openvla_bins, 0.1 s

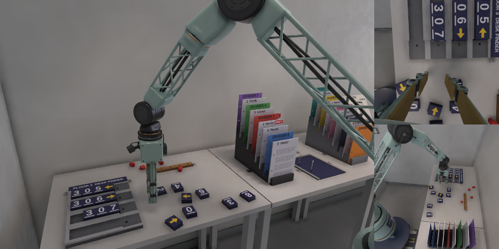R -142 273 1001, -2 95 32, -22 -31 92, 59. Base. Camera 639, 0 -95 -31

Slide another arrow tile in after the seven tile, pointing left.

148 126 135 128 134 130 85 128 128 128
